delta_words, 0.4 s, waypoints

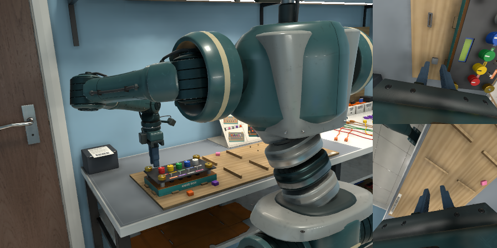R 270 323 1110, 0 100 0, -97 0 25, 27. L -136 386 1038, 0 100 0, 40 0 -92, 27. Base. Camera 448, -1 24 97, 100 6 0

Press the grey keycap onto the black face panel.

R down 1 tipaway 0 L right 1 down 10 away 1 tipaway 0 B500500500
